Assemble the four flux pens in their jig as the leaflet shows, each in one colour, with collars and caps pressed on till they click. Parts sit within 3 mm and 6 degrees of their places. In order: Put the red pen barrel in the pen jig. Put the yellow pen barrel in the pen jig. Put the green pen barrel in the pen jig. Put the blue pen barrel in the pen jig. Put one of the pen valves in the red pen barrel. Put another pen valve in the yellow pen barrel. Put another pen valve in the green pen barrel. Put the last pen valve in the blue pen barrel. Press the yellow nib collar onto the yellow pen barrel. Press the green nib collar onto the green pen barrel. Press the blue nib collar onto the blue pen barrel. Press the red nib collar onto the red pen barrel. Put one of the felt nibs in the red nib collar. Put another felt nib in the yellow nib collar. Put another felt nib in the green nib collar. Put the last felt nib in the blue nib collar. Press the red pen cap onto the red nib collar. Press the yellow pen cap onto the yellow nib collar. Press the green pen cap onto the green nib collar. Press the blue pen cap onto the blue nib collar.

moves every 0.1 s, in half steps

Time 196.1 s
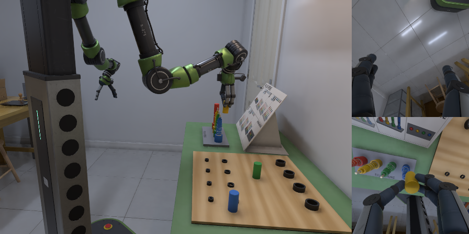C515 R556558525502600496522496403016t500483644i512517647m488516646e482528483 L376585682500600500430500429126t500575645i512426647m488426647e382512610

R488476644502478501500
R488486639502480501500
R489498630502480501500
R490510605501484498500
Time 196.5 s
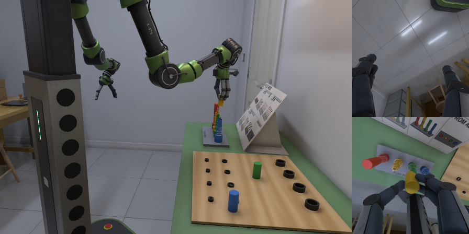C515 R555555548502600496533496406016t500483644i512517647m488516646e488525492 L376585682500600500429500429126t500575645i512426647m488426647e382512610

R491522571
R495522536501494498500
R498516515t500519492i500480491
hold
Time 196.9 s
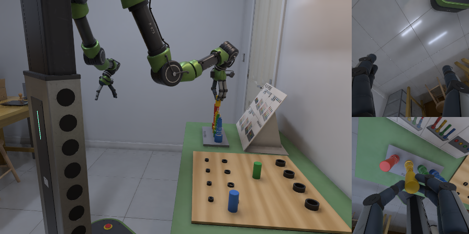C515 R554559557502600496538495408016t500483644i512517647m488516646e489523496 L376585682500600500430500429126t500575645i512426647m488426647e382512610

hold
R499500497502500501500
R499498497
hold
R499500497
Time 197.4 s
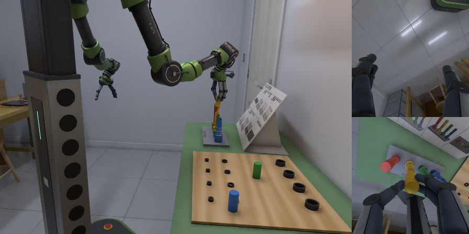C515 R554559558502600497538496408016t500483644i512517646m488516646e489523496 L376585682500600500430500429126t500575645i512426647m488426647e382512610

R498508496501500498500
R498520496500500496500
R498534496
R498542496502500497500
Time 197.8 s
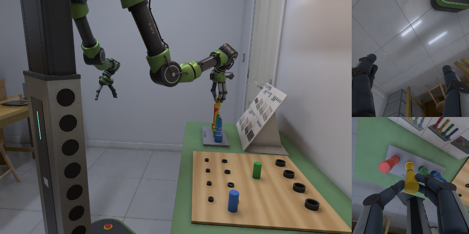C515 R554562558504600497538496408016t500483644i512517646m488516646e488524496 L376585682500600500430500429126t500575645i512426647m488426647e382512610

R499542497
R499538497
R499534497
R499532497
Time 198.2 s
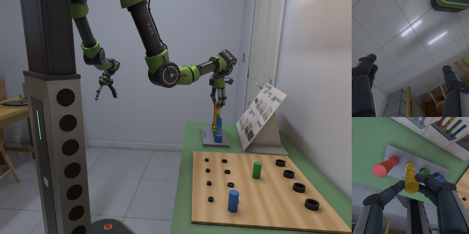C515 R553568557504600497538496408016t500483644i512517646m488516646e487525495 L376585682500600500430500429126t500575645i512426647m488426647e382512610

R499528497
R499526497
R499522497
R499520497
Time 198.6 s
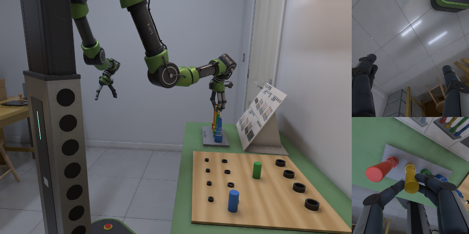C515 R554573558505600498538496408016t500483644i512517646m488516645e486525494 L376585682500600500430500429126t500575645i512426647m488426647e382512610

hold
hold
R499500497
R500490496
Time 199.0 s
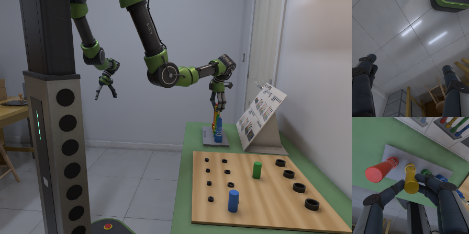C515 R553573558505600498538496408016t500483644i512517646m488516645e486525494 L376585682500600500430500429126t500575645i512426647m488426647e382512610

R500488496
hold
hold
hold
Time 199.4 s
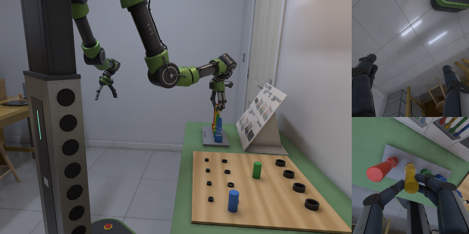C515 R554572557504600498538496408016t500483644i512517646m488516645e486525494 L376585682500600500430500429126t500575645i512426647m488426647e382512610

hold
hold
hold
hold
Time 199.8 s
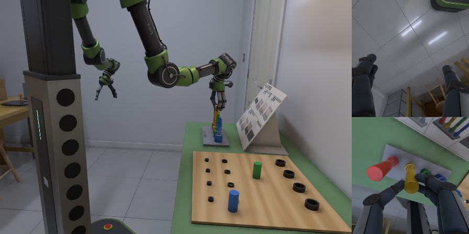C515 R553572557504600498538496408016t500483644i512517646m488516645e486525494 L376585682500600500430500429126t500575645i512426647m488426647e382512610

R501498498
R502498497
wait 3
R499502497t500510496i500490496m500492497
R499506497t500499500i500499500m500499500
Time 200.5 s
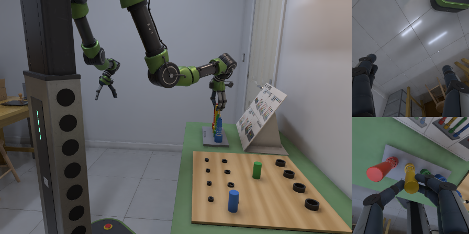C515 R554572557504600498538496408017t500483644i512517646m488516645e487525494 L376585682500600500430500429126t500575645i512426647m488426647e382512610

R499506497t500499500i500501500m500501500
R499504497t500498500i500503500m500503500
Rt500497500i500504500m500504500
R499498497t500493500i500508500m500508500
